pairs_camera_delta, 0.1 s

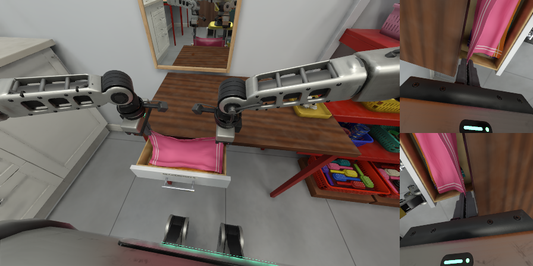R 76 19 474, 2 47 88, 12 -88 47, 2. L -191 -6 494, -1 47 88, -12 88 -47, 2. Base. Head 8 50. Camera 1163, 0 -64 -77

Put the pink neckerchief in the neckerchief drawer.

R: position x=+0 y=-3 z=+6 rotation rx=+0.1 ry=-0.1 rz=+0.0 grip=-2 | L: position x=+0 y=-2 z=+6 grip=-2 | head pan=-0.1 tilt=+0.0
